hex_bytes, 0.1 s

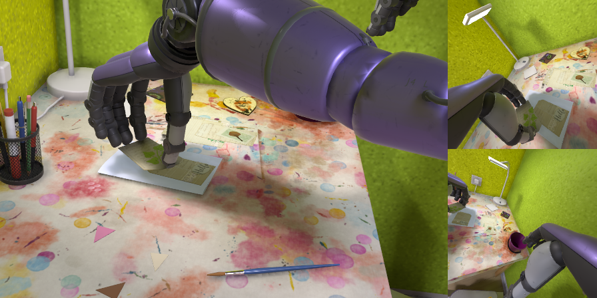R 412 330 1084, -5 100 -6, -64 2 77, 168, tips 26 -19 216, 37 182 218, 7 183 219, -22 184 213, -49 181 180. L -98 512 917, -1 100 3, 66 3 -75, 81, tips 27 -28 217, 36 -133 219, 7 -137 220, -22 -129 213, -48 -133 191. Camera 591, 4 49 87, 100 -7 0

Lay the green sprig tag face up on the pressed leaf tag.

8008008008008008000008008008008008008008008008008008008008008008009167DB7E67E87FD7729B7800800800800800800800800800800800800800800800
